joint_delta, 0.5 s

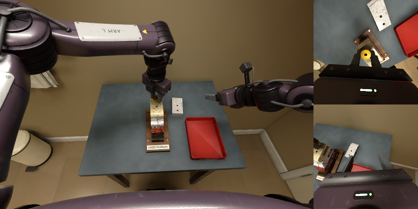R joints 35 89 -40 131 -42 -19 -76, 497 -265 204, 67 23 -70, 32 -95 0, 78. L joints 107 2 -115 75 -71 23 121, 523 -17 158, 0 0 -100, -67 -74 0, 29. Torso joints 832. Base. Head -2 53. Camera 130 -6 635, 60 -2 -80, -4 -100 0

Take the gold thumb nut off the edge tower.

R522418508517411419557500 L521501500505495518499471 B500500500
